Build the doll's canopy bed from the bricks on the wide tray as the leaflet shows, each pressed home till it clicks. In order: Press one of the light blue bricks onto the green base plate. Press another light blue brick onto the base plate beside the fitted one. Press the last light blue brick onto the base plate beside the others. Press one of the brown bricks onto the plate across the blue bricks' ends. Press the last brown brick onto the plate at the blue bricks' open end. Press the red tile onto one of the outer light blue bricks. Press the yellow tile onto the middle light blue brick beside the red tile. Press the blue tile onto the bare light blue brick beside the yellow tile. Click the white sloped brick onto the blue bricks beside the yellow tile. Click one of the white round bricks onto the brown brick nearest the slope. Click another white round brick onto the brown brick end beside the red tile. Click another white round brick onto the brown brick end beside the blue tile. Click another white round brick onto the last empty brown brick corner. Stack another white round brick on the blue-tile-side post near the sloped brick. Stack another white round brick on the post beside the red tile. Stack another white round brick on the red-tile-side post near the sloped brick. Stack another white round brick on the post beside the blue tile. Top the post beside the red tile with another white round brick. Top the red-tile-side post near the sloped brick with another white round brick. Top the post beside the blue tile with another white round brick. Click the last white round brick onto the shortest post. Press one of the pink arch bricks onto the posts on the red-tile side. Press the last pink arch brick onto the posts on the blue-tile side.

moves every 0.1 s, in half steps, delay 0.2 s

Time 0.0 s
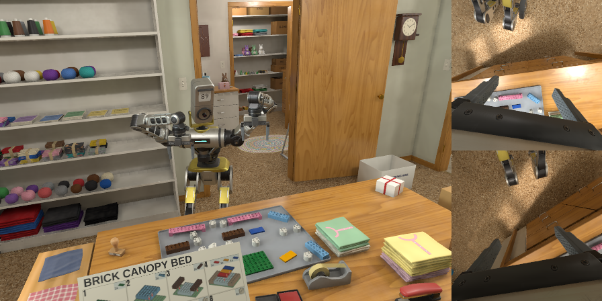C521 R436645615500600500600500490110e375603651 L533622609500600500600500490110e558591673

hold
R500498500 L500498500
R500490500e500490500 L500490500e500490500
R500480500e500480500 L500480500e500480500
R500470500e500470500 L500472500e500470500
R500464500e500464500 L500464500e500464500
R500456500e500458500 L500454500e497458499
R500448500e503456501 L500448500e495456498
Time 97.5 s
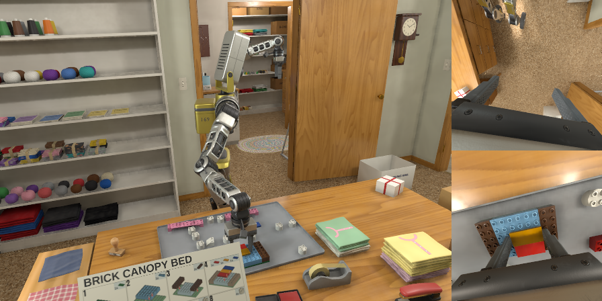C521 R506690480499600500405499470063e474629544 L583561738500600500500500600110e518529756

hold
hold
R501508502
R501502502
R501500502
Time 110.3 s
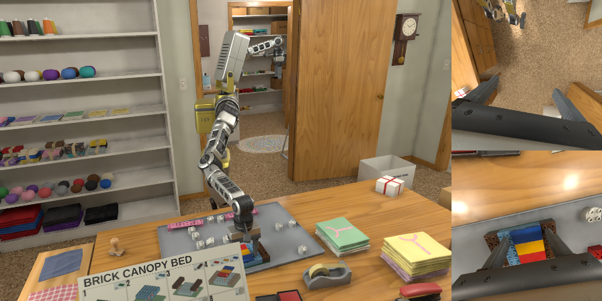C521 R509688472500600500405500470073e479622537 L583561737500600500500500600110e517529756

R500500500500500500460
R500500500500500500460
R500502500500500500489
hold
R500506500
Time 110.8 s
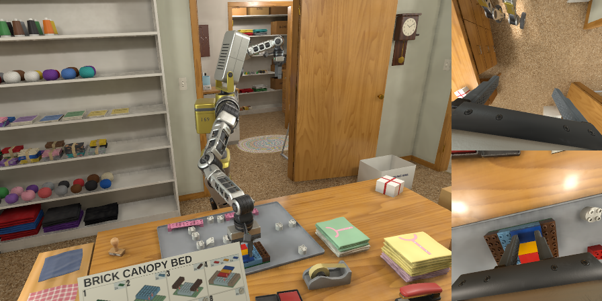C521 R509688472500600500405500470032e479622537 L583561737500600500500500600110e517529756

R500512500
R500520500
R500526500
R498532501
R498536501
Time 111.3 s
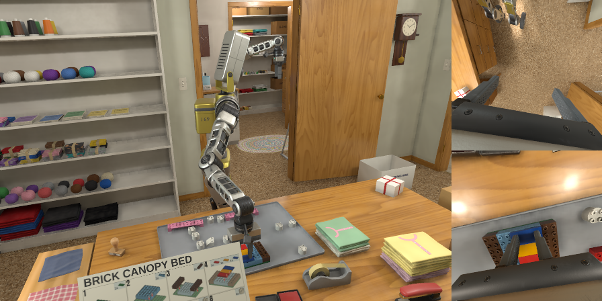C521 R509690472500600500405500470031e480623537 L583561738500600500500500600110e517529756

R499534503
hold
hold
R498514501
R499496503
R499492503
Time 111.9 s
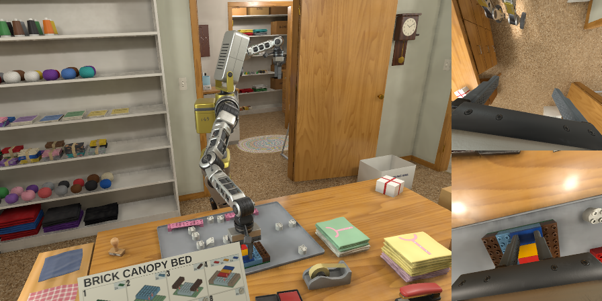C521 R509691472500600499405500470030e481623536 L583561738500600500500500600110e517529756

hold
hold
hold
R495486503500490500500
R487474514500476500500
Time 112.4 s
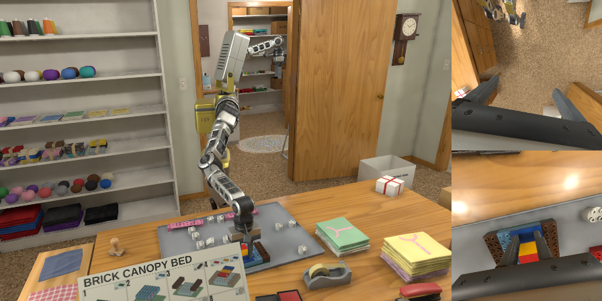C521 R509689473500600500405500470030e479622537 L583561738500600500500500600110e517529756

R465478536500454500500
R443492559500432500505e417506545
R430498570500420500500e409502559
R428502573500416500503e413496563
R428502573500416500500e429512573
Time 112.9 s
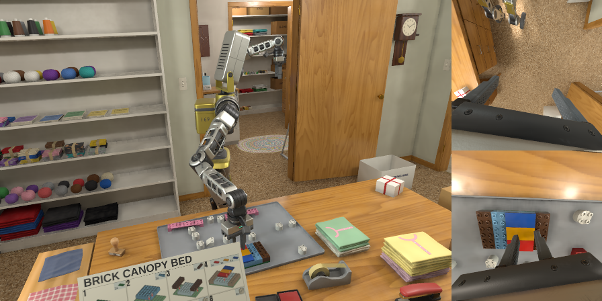C521 R504685478500600500416500446030e467622542 L583561737500600500500500600110e517529756

R429504573500416500504e447528584
R432508569501420502500e460530584
R437512562501428502504e467520576
R458518544501450502500e479512551
R476520524500474500500
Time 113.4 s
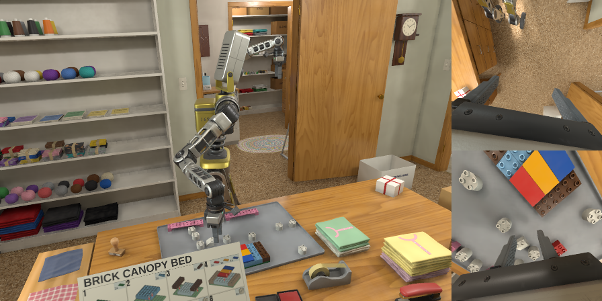C521 R482686500500600499485499401042e448626563 L583560737500600500500500600110e517529756

R491514509502490499500
hold
hold
hold
hold
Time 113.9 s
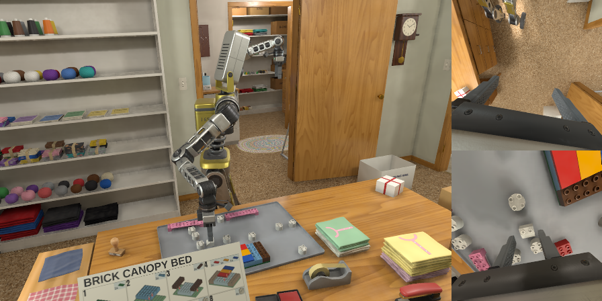C521 R476689506500600500511500401046e445628571 L583561737500600500500500600110e517529756

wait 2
R500516500
R499532498
R497534499
R497528499
hold
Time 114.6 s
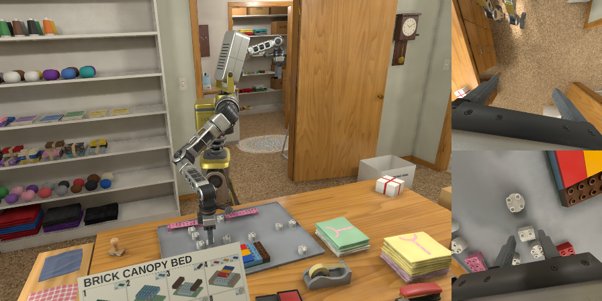C521 R476694506500600500510500401046e446628571 L583561737500600500500500600110e517529756

R500504500
hold
R500500500500500500476
hold
hold
hold
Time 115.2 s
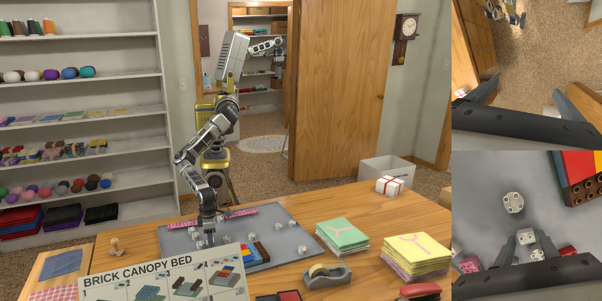C521 R475696506500600500510500401046e447629571 L583561737500600500500500600110e517529756

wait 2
R500486500
R502470499
R514450493500496500500e496488488
R530438484500494500500e502488474
R557452471500492500500e519492454
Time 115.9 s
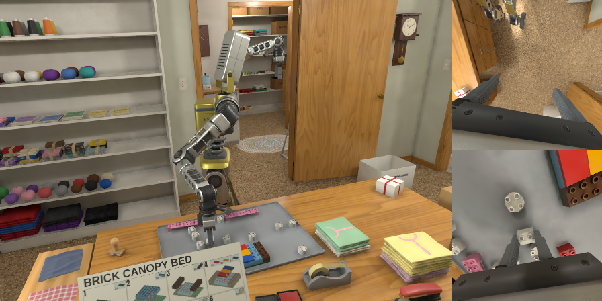C521 R475694506500600500510500401031e446628571 L583561737500600500500500600110e517529756

R578474460500490500500e538498438
R587486455501488502500e551500433
R587488455500488500500
R587488455500488500500
R585488456500490500500
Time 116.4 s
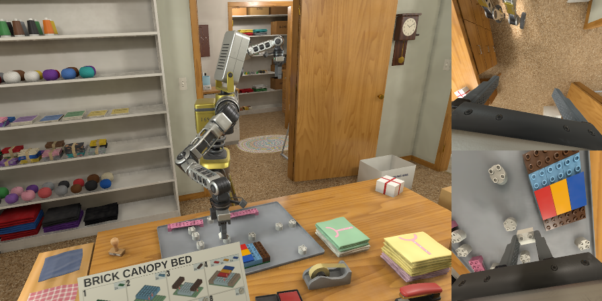C521 R492683497500600500519500402031e453627558 L583561737500600500500500600110e517529756

R582492458499490498500
R575498461499490498500
R551506473e547498473
R526512484498498501500
R511512494
